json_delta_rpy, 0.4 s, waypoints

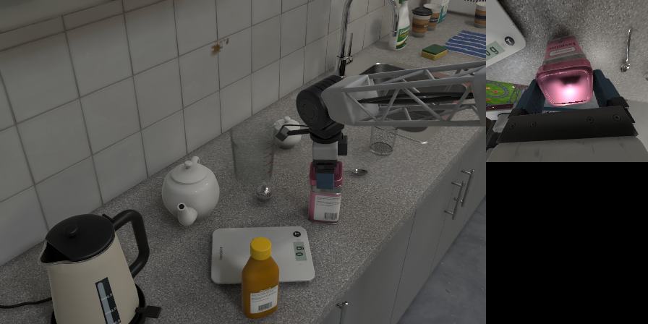R 839 -595 133, -7 -10 -99, 19 -98 9, 81. Camera 670 367 802, 30 -77 -56, -93 -36 -1

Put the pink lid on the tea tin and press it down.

{"arm": {"position": {"x": -4.3, "y": -5.5, "z": -4.0}, "rotation": {"roll": 1.6, "pitch": -1.3, "yaw": -0.3}, "grip": 0.75}}
